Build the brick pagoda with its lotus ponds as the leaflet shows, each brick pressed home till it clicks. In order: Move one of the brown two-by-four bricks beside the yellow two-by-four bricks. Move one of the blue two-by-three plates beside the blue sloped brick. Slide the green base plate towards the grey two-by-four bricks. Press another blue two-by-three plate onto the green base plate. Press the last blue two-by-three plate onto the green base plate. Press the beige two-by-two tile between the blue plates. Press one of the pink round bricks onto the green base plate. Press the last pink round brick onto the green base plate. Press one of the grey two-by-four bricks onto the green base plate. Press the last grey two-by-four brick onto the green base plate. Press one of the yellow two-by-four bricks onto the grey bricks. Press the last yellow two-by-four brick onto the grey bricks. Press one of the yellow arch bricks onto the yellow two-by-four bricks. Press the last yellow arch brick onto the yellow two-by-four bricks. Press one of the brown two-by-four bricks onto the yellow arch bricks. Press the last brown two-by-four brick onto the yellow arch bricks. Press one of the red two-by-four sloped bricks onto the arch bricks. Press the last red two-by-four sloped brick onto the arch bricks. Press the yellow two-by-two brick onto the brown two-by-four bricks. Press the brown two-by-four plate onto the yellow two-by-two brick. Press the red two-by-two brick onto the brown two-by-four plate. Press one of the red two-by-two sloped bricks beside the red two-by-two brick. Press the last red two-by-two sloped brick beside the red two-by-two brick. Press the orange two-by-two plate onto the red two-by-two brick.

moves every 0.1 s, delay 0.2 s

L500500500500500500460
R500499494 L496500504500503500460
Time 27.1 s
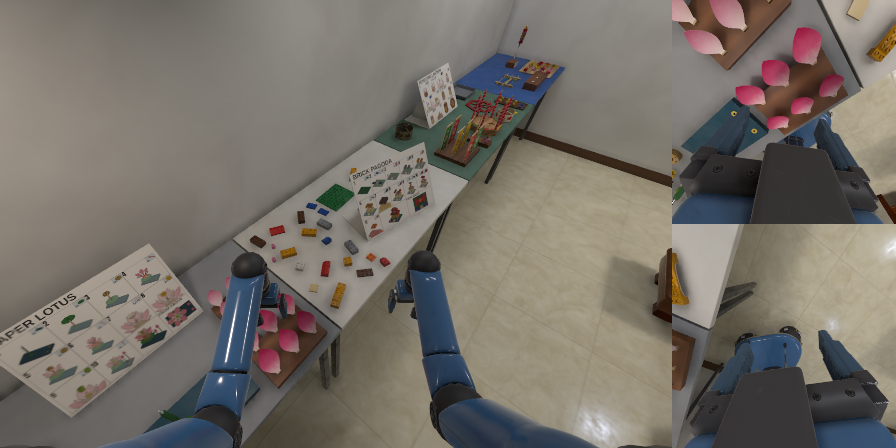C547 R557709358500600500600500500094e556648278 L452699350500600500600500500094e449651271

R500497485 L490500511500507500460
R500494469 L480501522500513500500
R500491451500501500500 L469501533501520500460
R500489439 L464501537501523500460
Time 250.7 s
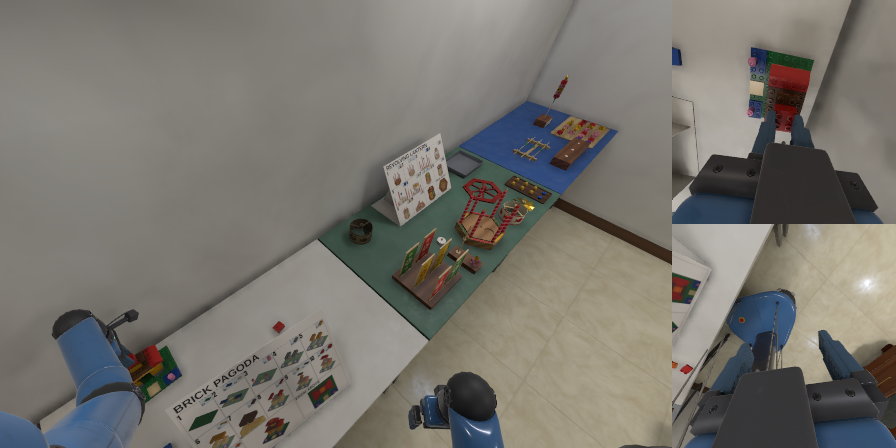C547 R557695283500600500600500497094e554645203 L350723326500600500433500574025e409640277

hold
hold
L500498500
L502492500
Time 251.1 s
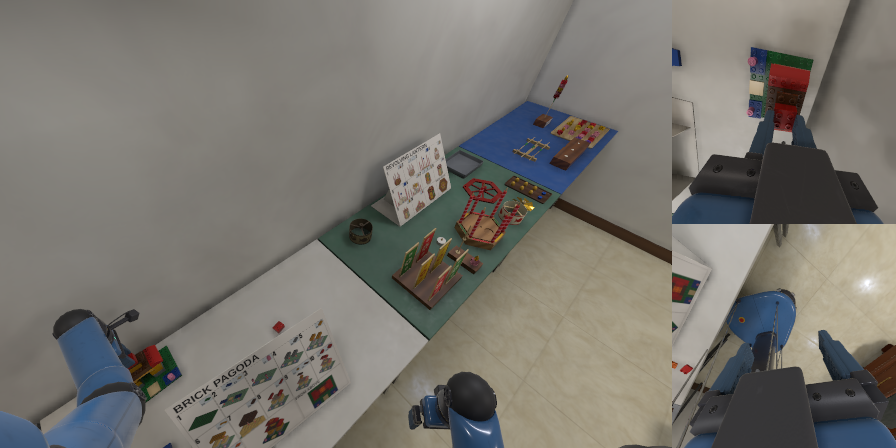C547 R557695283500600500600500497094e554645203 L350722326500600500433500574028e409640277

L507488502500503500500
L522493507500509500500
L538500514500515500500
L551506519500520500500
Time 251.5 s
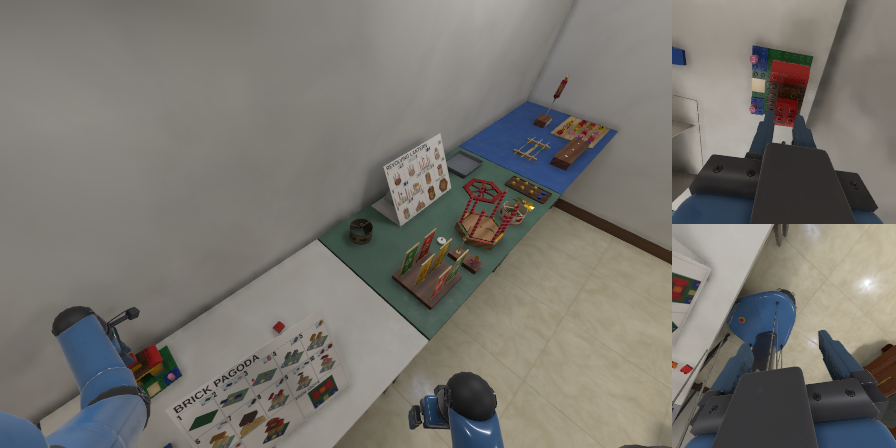C547 R557695283500600500600500497094e554645203 L353719327500600500436500577028e411641276

L558509521500522500500
L560511522500523500500
L560511522500524499500
L560510522500524499500
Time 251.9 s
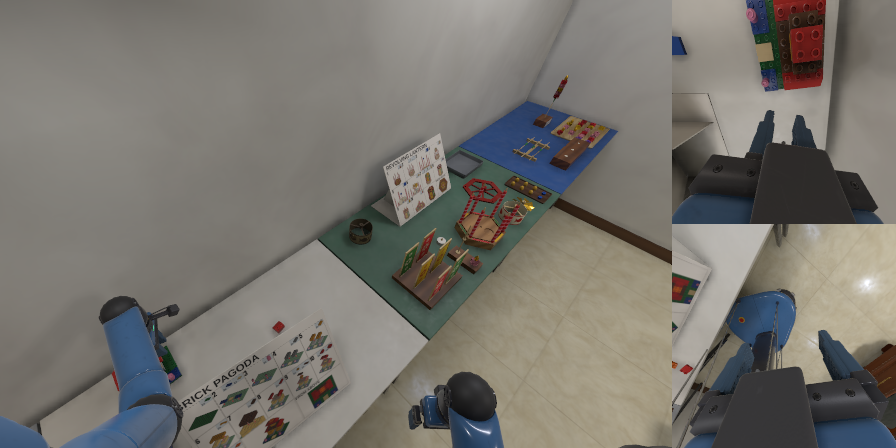C547 R557695283500600500600500497094e554645203 L376722335499600500462500593028e423647274

L559510522500523500500
L559510522500523500500
L560511522500524499500
L560511522500524499500
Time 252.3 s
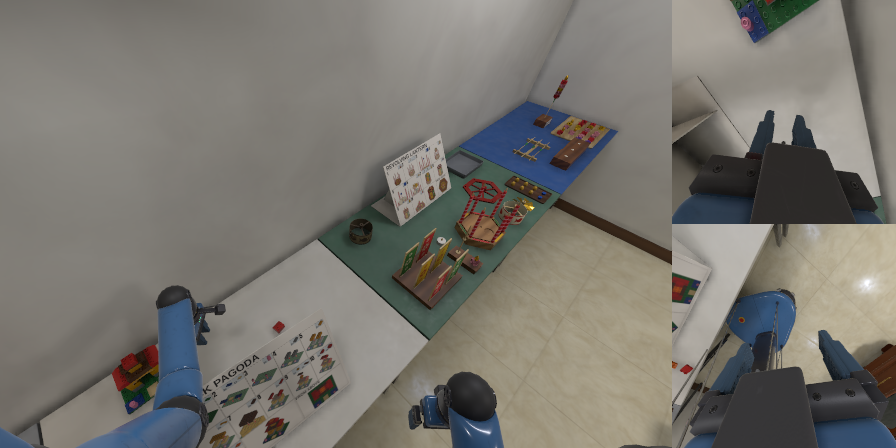C547 R557695283500600500600500497094e554645203 L403727345499600500498500600028e434649274

L560510522500523499500
L559510522501523499500
L556509521501522499500
L549508519500519500500
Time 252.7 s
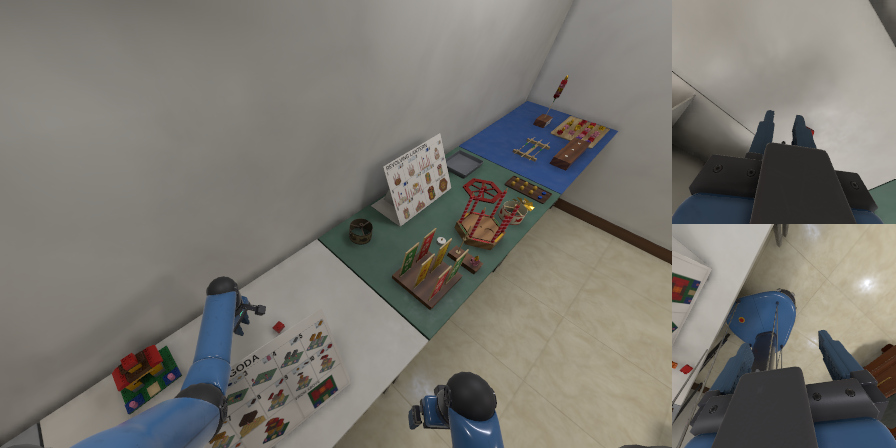C547 R557695283500600500600500497094e554645203 L429731355500600500534501594028e441648279

L540506515500516500500
L526504510500511499500
L515502506500506499500
hold
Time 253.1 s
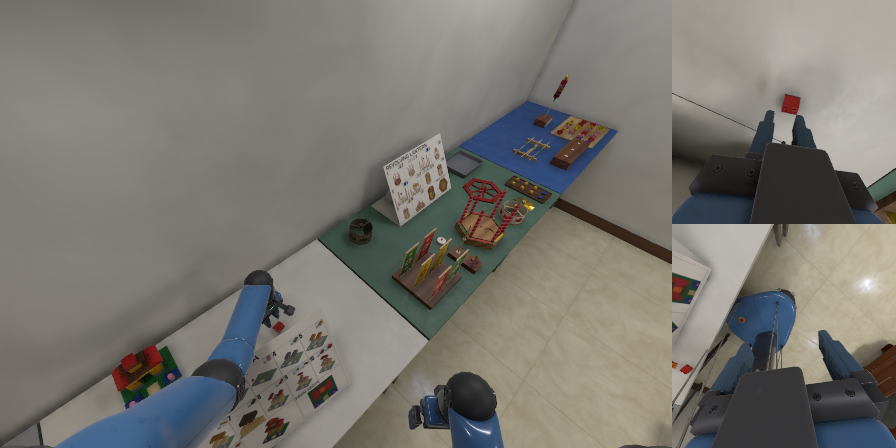C547 R557695283500600500600500497094e554645203 L449735362499600500559501581028e448644288

L501500500
hold
hold
hold
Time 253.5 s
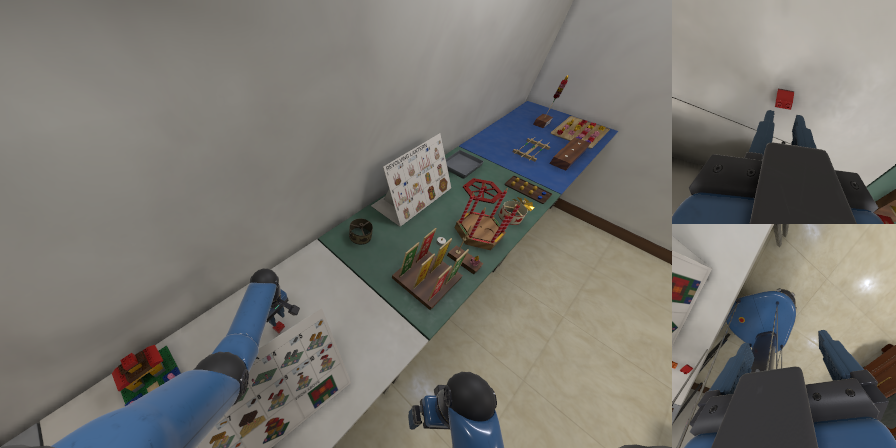C547 R557695283500600500600500497094e554645203 L452735363500600500561500579028e449643291

hold
R500503500 L500503500
R500509500e500509500 L500510500e500509500
R500516500e500518500 L500516500e500520498
R500518500e500522500 L500518499e500523497
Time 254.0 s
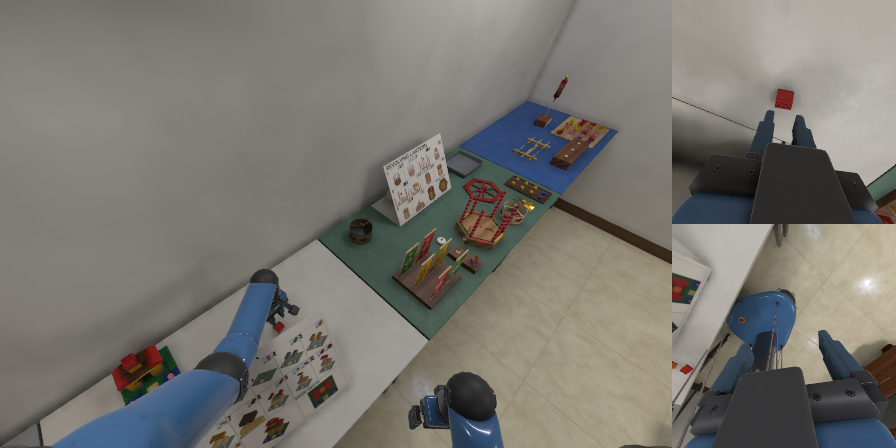C547 R557695283500600500600500497094e554645203 L452736363500600500561500579028e449642291

R500514500e500516500 L500514500e500517498
R500508500e500508500 L500508500e500508500
R500502500 L500502500
hold
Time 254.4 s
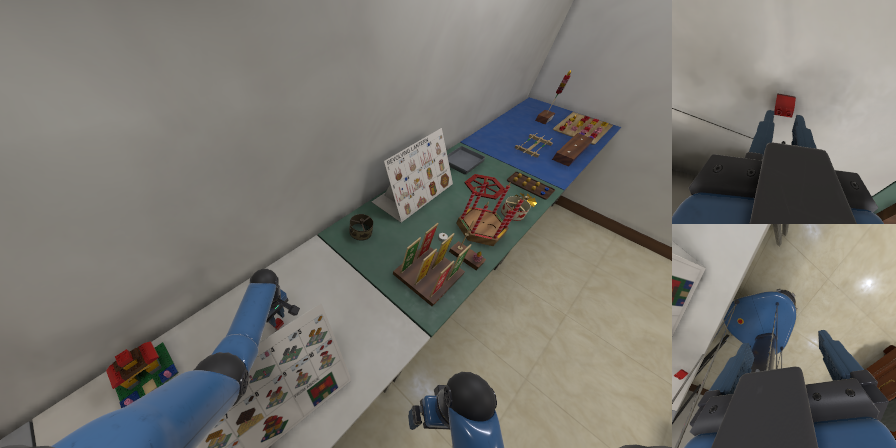C547 R557694283500600500600500497094e554645203 L452735363500600500561500579028e449643290

hold
hold
L500507501
L499514501
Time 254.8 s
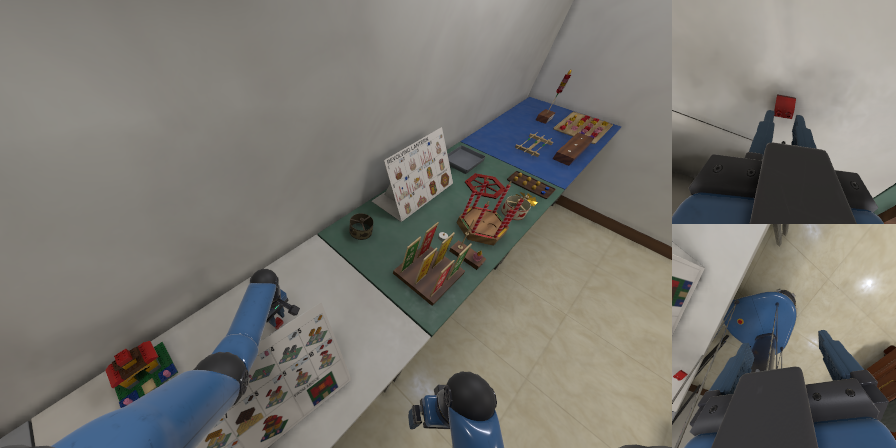C547 R557695283500600500600500497094e554645203 L452735363500600500561500579028e449643291

L499515500
L500512500
L500506500
hold
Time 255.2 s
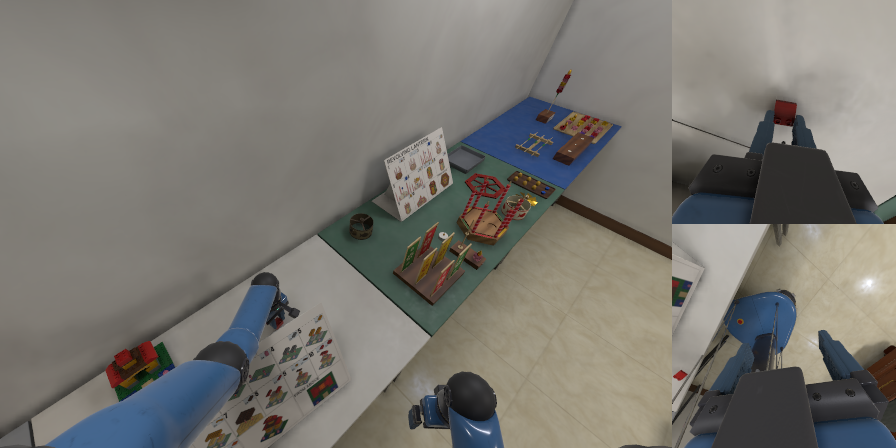C547 R557695283500600500600500497094e554645203 L452741363500600500561500579028e449640295

hold
L500501499500500500472
hold
hold
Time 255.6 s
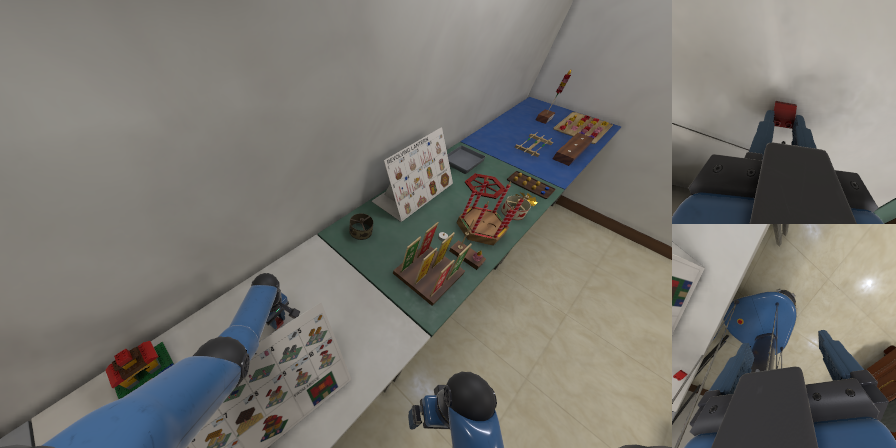C547 R557695283500600500600500497094e554645203 L452742363500600500561500579028e449639297

hold
hold
hold
L499498499500501500500
L497490498500502500500
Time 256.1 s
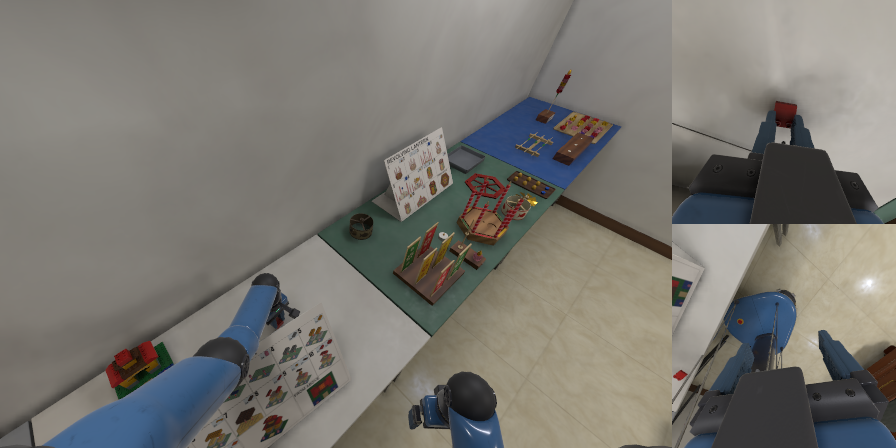C547 R557695283500600500600500497094e554645203 L452741363500600500561500579024e449639296

L485483495500508500500
L467480488500517500500
L453479483500524500500
L446479481500528500500
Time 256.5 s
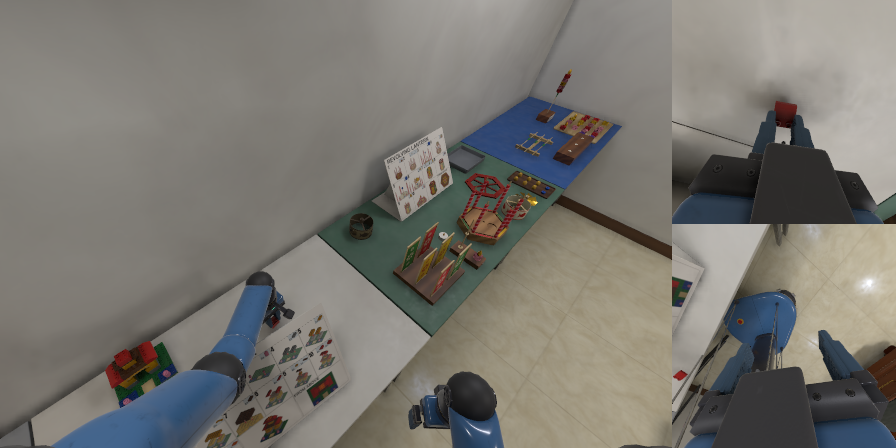C547 R557695283500600500600500497094e554645203 L447736361500600500569500573024e448643290

L443480480500530501500
L443481480499530501500
L443480481499529501500
L443479481500529501500
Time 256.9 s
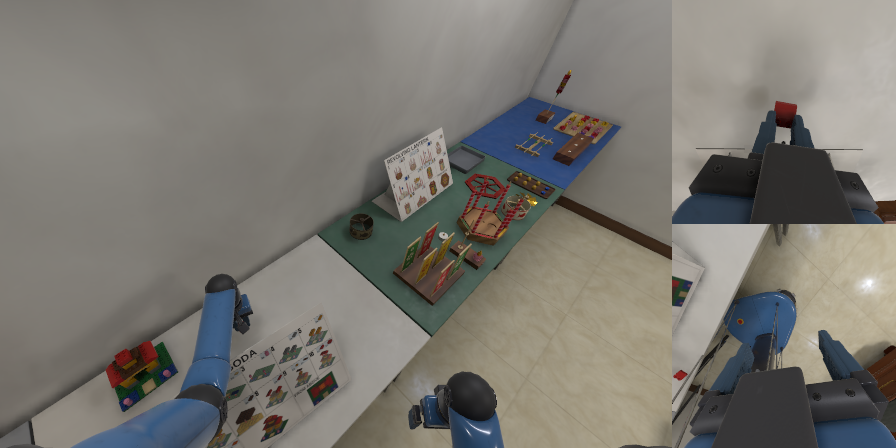C547 R557695283500600500600500497094e554645203 L423727353500600501593499538024e441648279

L442480480500530501500
L443480480499530501500
L443480481499530500500
L443480481500530500500
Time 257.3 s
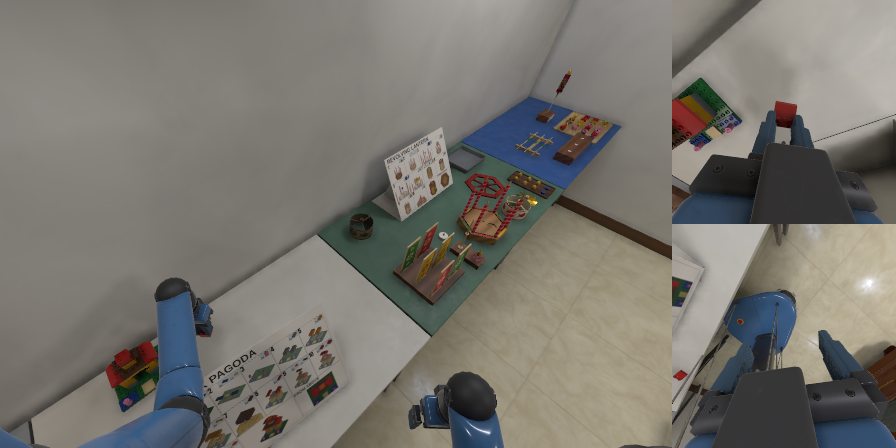C547 R557695283500600500600500497094e554645203 L398718345500600500600500493024e434649274

L444480481500529501500
L445480482500528501500
L449484483499526501500
L457492485499523501500
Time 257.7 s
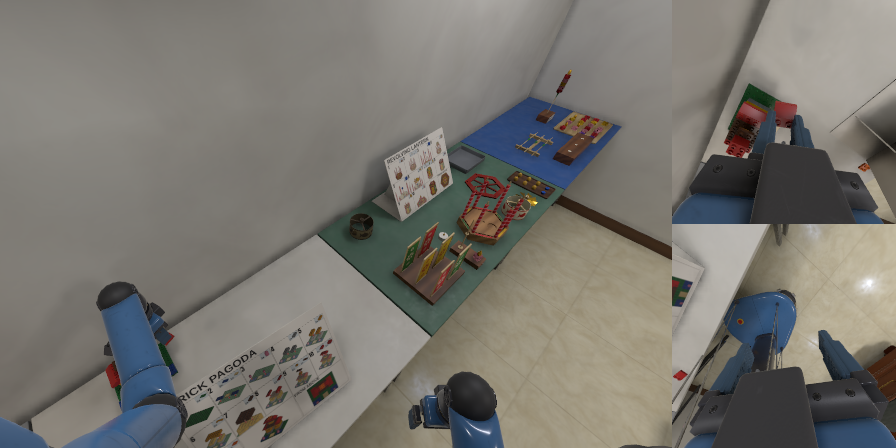C547 R557695283500600500600500497094e554645203 L373709337500600501587500450024e425647274

L470500490500516500500
L484506495500508500500
L495507498500503501500
hold
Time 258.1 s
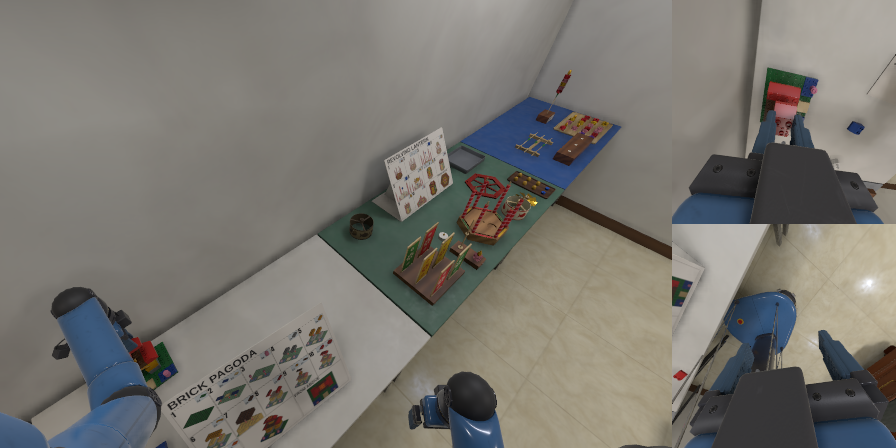C547 R557695283500600500600500497094e554645203 L357707331501600500569500428024e415643277

L501501500
L500500500
hold
L499502500
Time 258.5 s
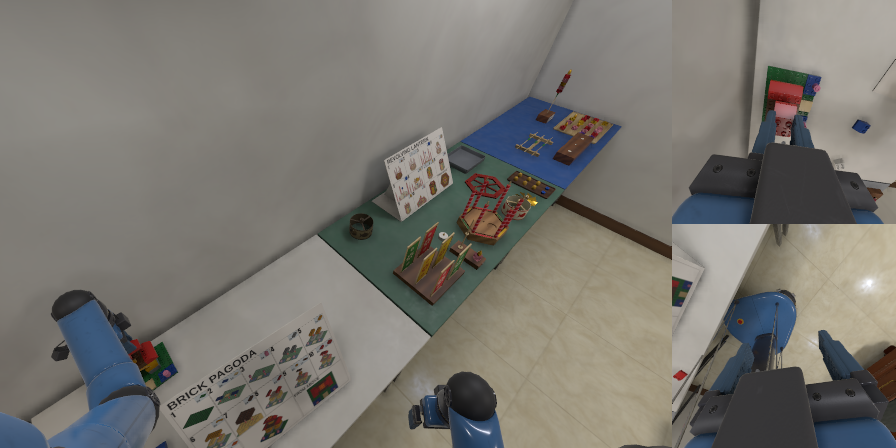C547 R557695283500600500600500497094e554645203 L356709331500600500568500426024e414642276

L499506500
L499508499
L499508499
L499507499
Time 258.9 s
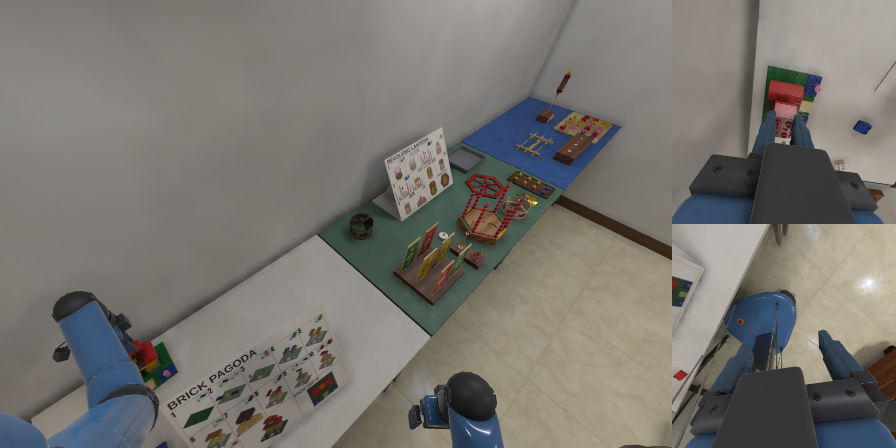C547 R557695283500600500600500497094e554645203 L356711331500600500568500427024e414642277

L500506499
L500504500
hold
hold
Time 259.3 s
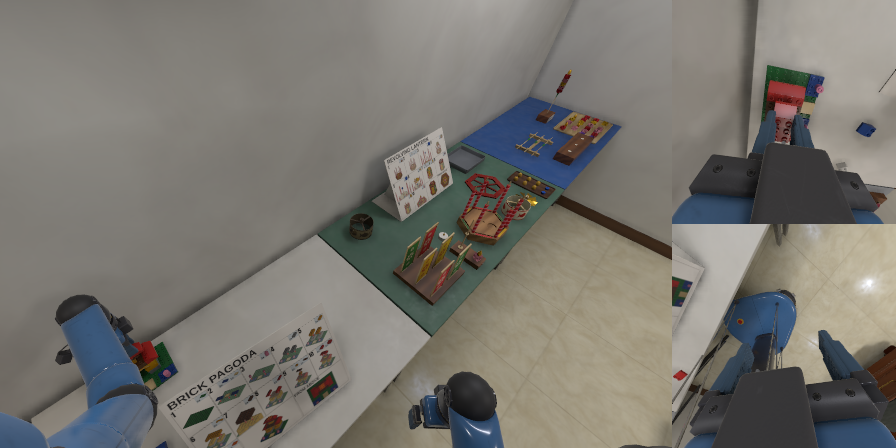C547 R557695283500600500600500497094e554645203 L355714331500600500568500427024e413642277

hold
L500504500
L500507500
L500506500
hold
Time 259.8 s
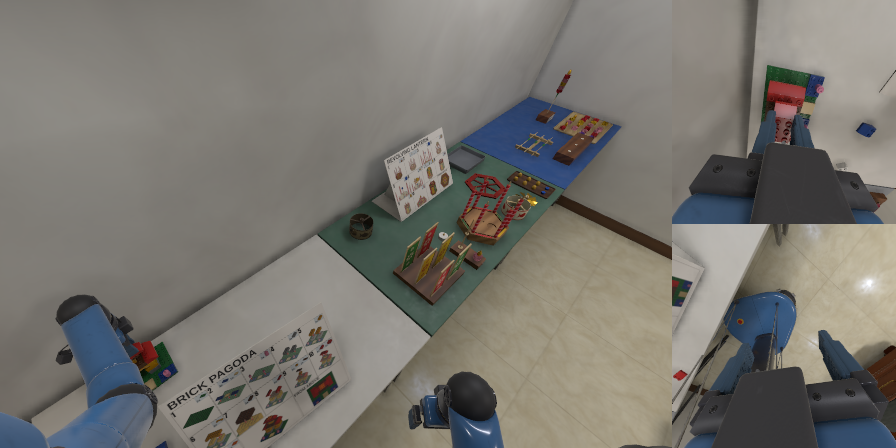C547 R557695283500600500600500497094e554645203 L355714331500600500568500427024e413642277

L500502500
L500500500
L500499500
hold
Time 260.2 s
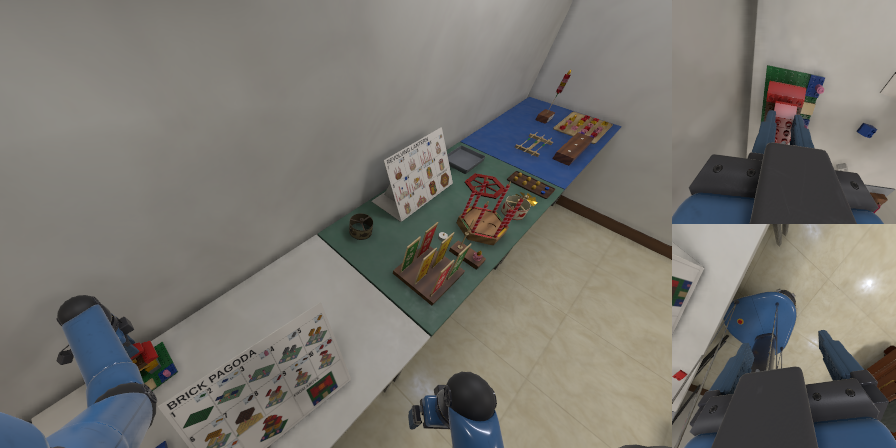C547 R557695283500600500600500497094e553645203 L355714331500600500568500427024e413642278

hold
hold
hold
hold
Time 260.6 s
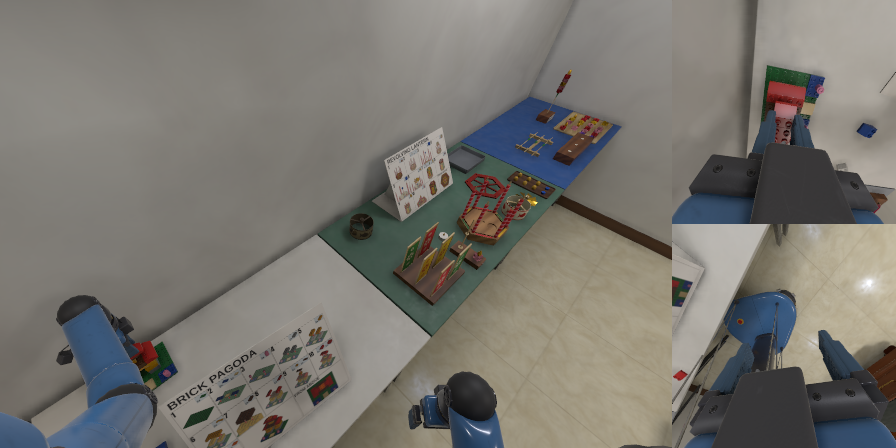C547 R557695283500600500600500497094e554645203 L355714331500600500568500426024e413642277

hold
L500498500
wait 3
L500503500
L500506500
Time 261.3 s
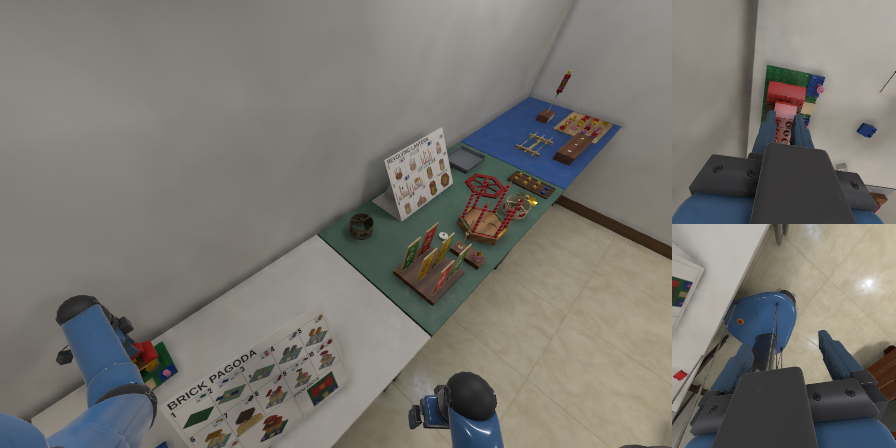C547 R557695283500600500600500497094e554645203 L355714331500600500568500427024e413642277

hold
hold
L500502499
L500500499
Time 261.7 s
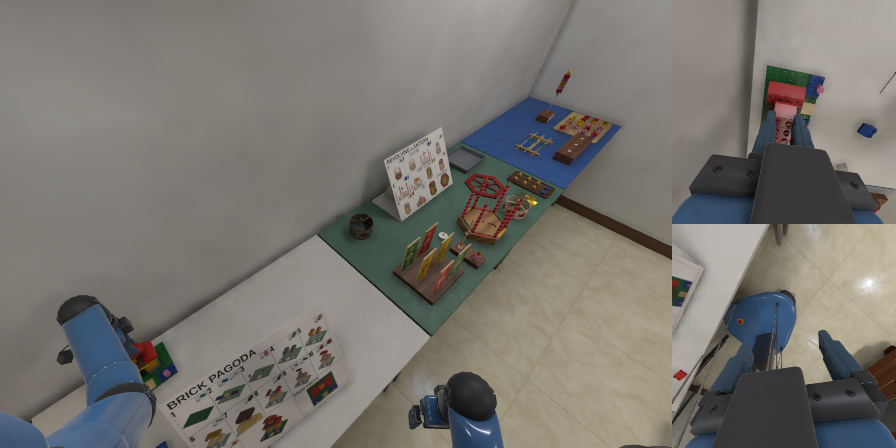C547 R557695283500600500600500497094e553645204 L355714331500600500568500427024e412641278

L501499499
hold
hold
L500499500
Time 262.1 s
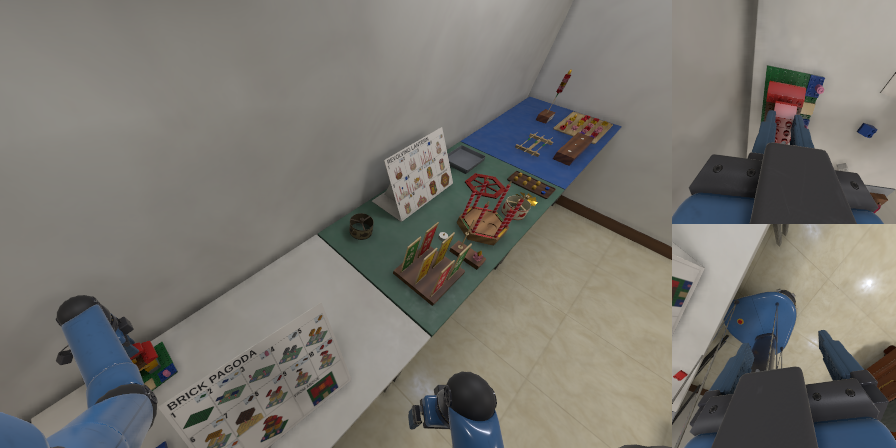C547 R557695283500600500600500497094e554645203 L355714330500600500568500427024e414642277

hold
L500499500500500500510
L500499500500500500504
hold
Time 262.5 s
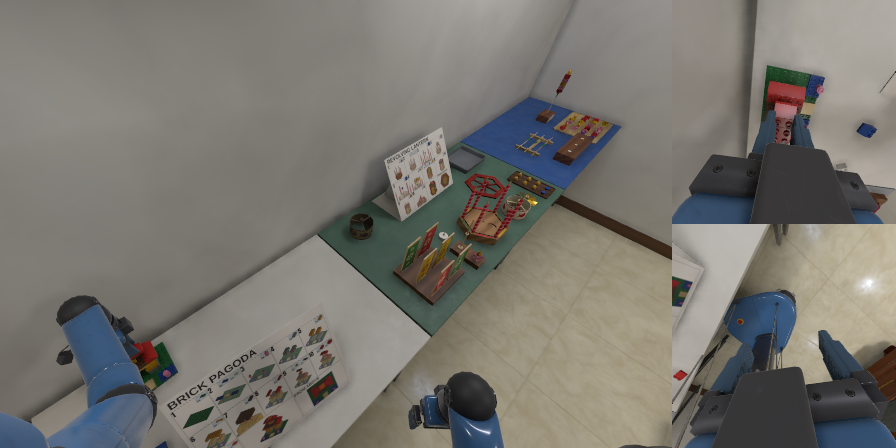C547 R557695283500600500600500497094e554645203 L355714331500600500568500427024e413642277

hold
hold
hold
L500499500
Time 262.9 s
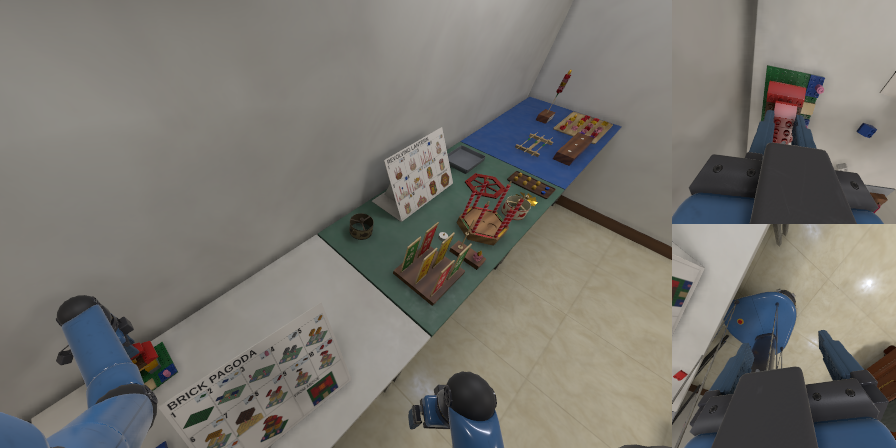C547 R557695283500600500600500497094e554645203 L355714331500600500568500427028e413642277

L502493499
L507488497
L522492489
L538500480
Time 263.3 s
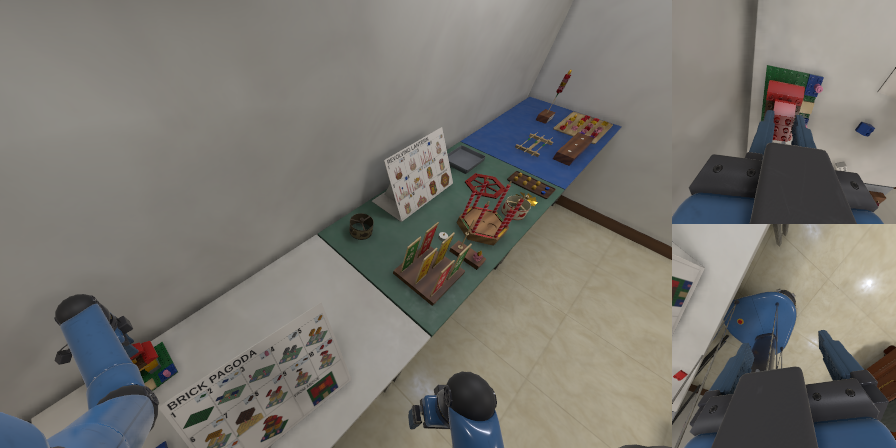C547 R557695283500600500600500497094e554645203 L356712330500600500568500427028e414642276

L550507474
L555510471
L552510473
L542509478
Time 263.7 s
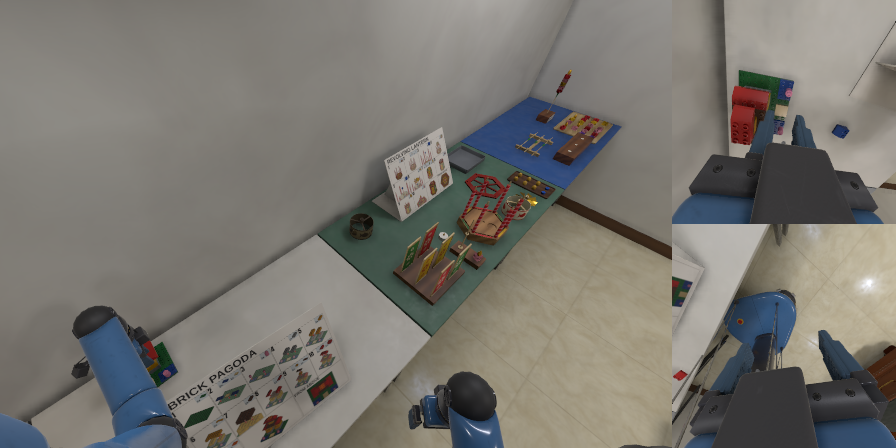C547 R557695283500600500600500497094e554645203 L373713321499600500568501427028e427650266

L529506485
L517504492
L507502497
L502501499
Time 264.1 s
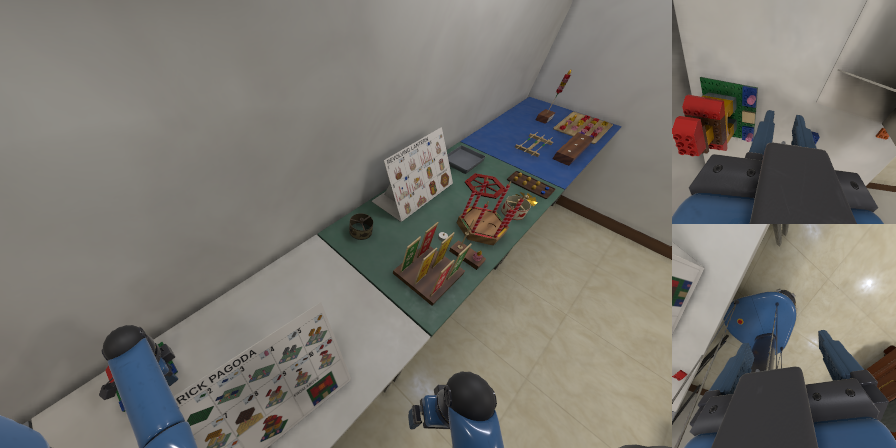C547 R557695283500600500600500497094e554645203 L390716313499600500568501427028e441654253

hold
hold
hold
B497504504
B492511511
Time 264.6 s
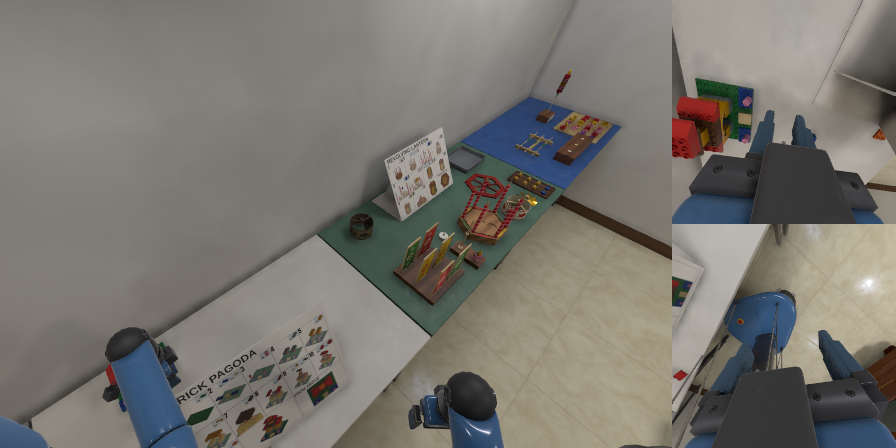C547 R557695283500600500600500497094e554645203 L391716312500600500568500427028e443655251

B486518519
B481524525
B477529530
B475533534
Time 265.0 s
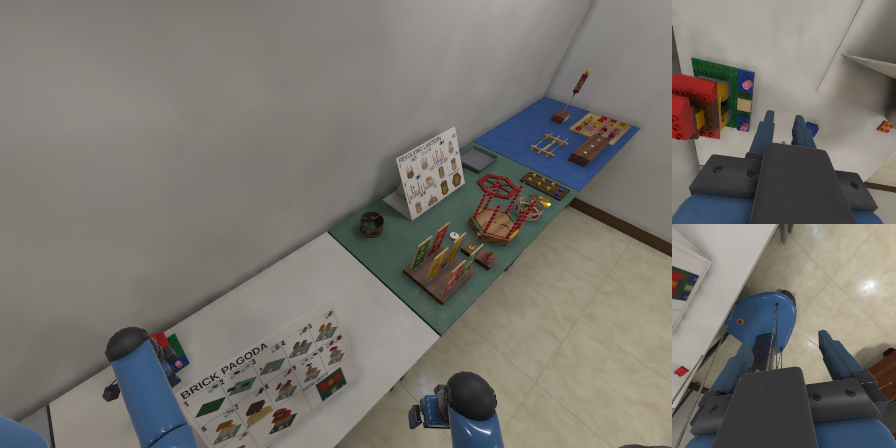C547 R556695282500600500600500497094e553645202 L390716311499600500568500427028e443654252

B474533535
B474532534
B476529532
B480526528
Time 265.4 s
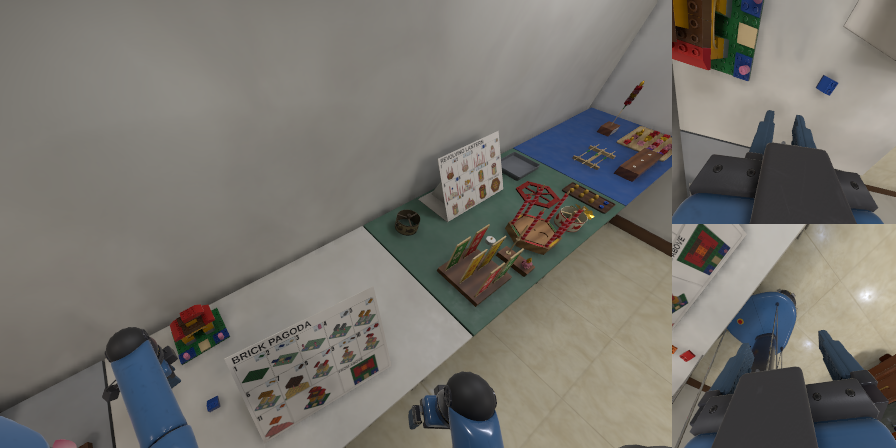C547 R558695283500600500600500497094e556645204 L391716312500600500568500427028e446655254

L501499500 B484521522
B489515515
B495507508
hold
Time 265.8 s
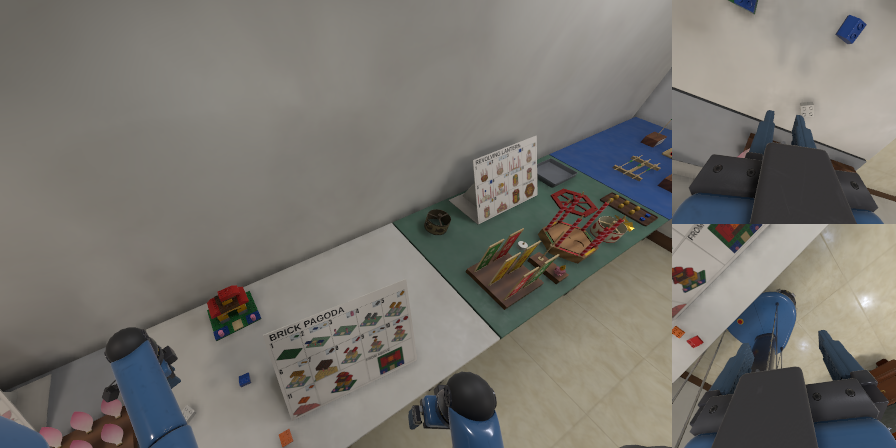C547 R558694283500600500600500497094e555645204 L391716313500600500568500427028e444655253

hold
hold
hold
hold
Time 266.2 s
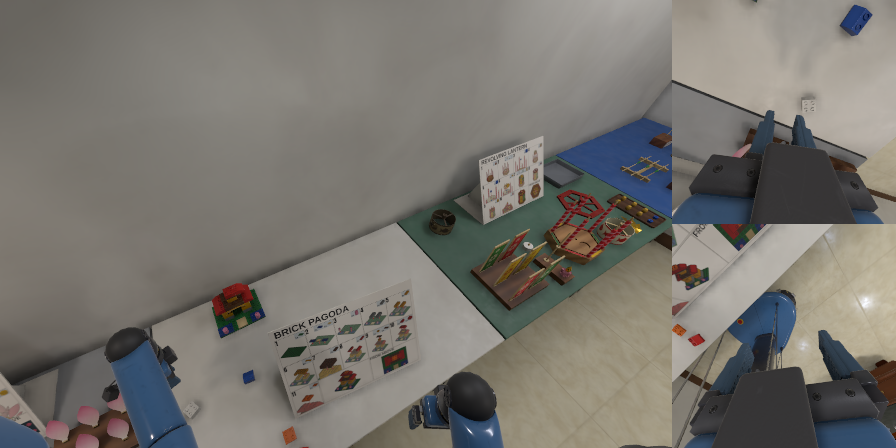C547 R557695282500600500600500497094e553645203 L390716312500600500568500427028e442654251

L499501498 B500500500
L507502496500501500500
L518503493500503500500
L533505487500506500500
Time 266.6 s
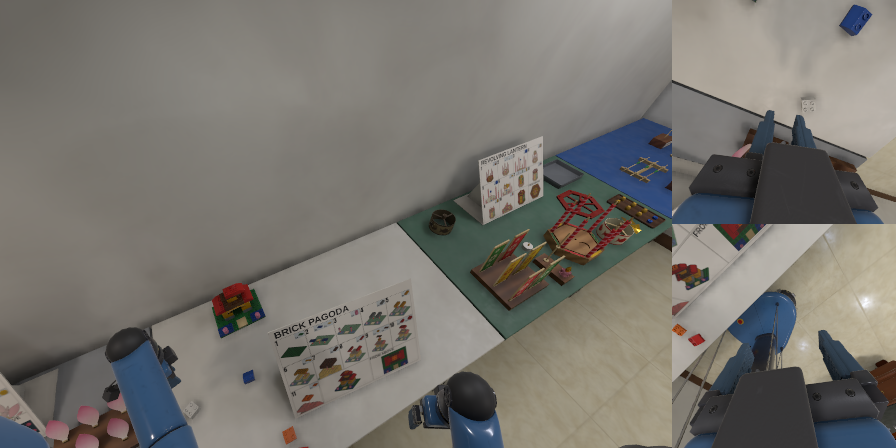C547 R557694283500600500600500497094e555645204 L392716312500600500568500426028e443655252

L545508481500509500500
L552510477500510500500
L555511475500510500500
L555512475500510500500
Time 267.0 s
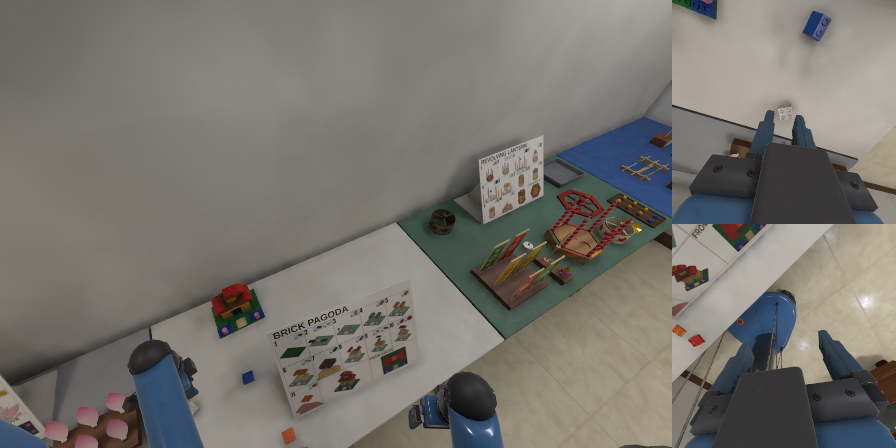C547 R557695282500600500600500497094e553645203 L407719305500600500560500420028e450655241

L556512475500511499500
L557512476500511499500
L556511476501510499500
L552511477501510499500
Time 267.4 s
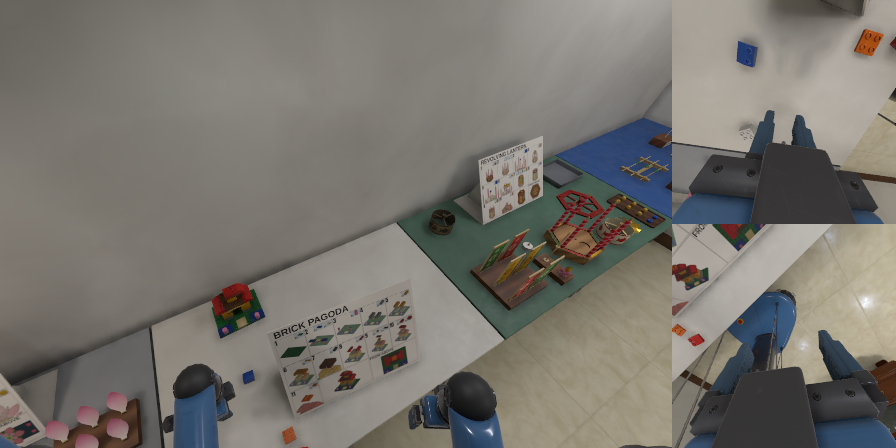C547 R557695283500600500600500497094e554645203 L432724294499600500546500411028e456651222

L547510479500509499500
L545509481500508499500
L544509482500508499500
L543509482500508499500
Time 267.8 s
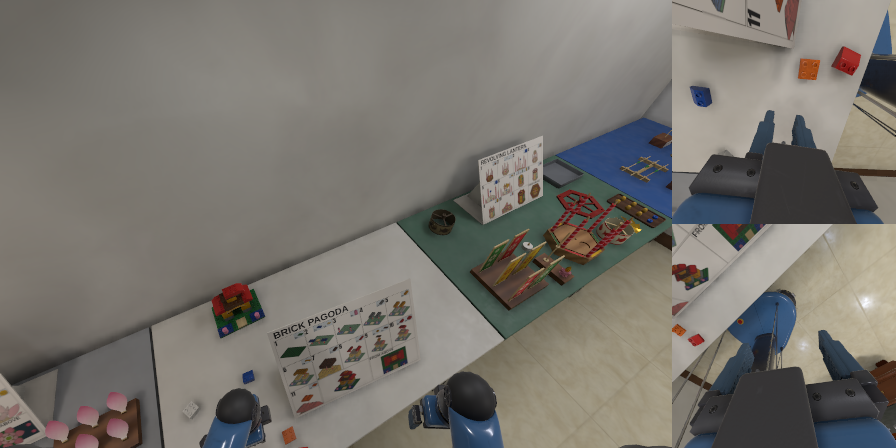C547 R557695283500600500600500497094e554645203 L454729284499600500532501405028e444647209

L540509483499507499500
L536509485499506499500
L527508489500504499500
L516507494500503499500
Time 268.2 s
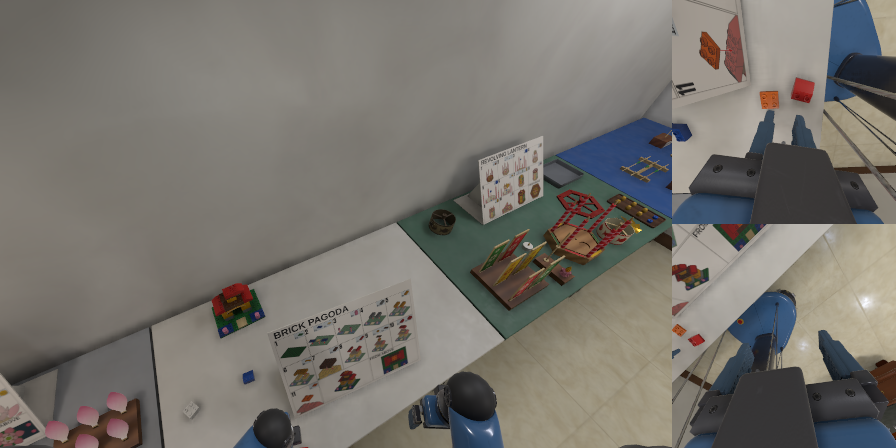C547 R557695283500600500600500497094e554645203 L472733276499600500521500402028e426647215

L507505498
hold
hold
hold
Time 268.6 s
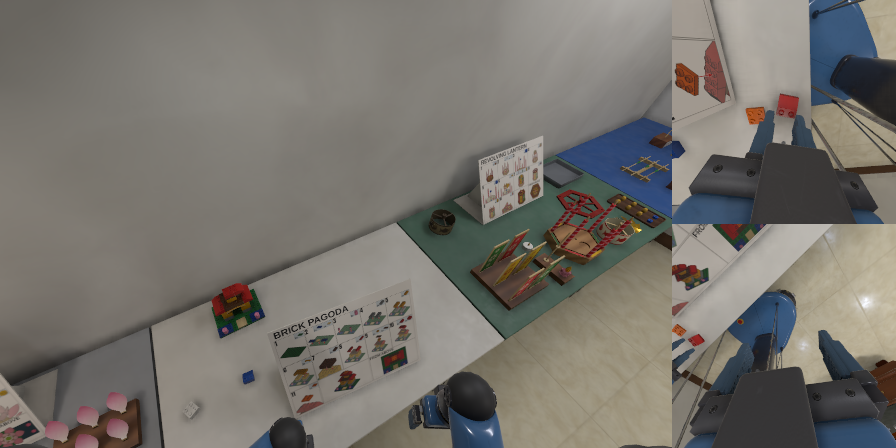C547 R557695283500600500600500497094e554645203 L477735273500600500517500401028e423648222

hold
hold
L501501501
hold
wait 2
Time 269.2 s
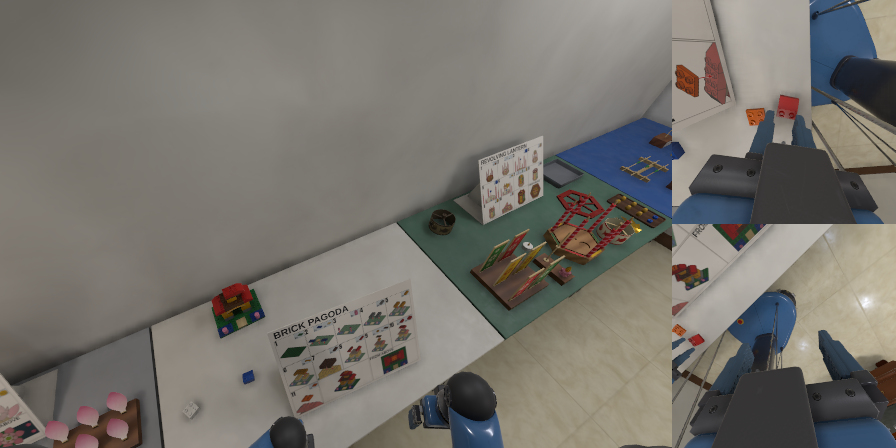C547 R557695283500600500600500497094e554645203 L478736274500600500517500401028e423648222

L501503498500501500500
L502506496500502500500
L502508497
L501508498
L500509500
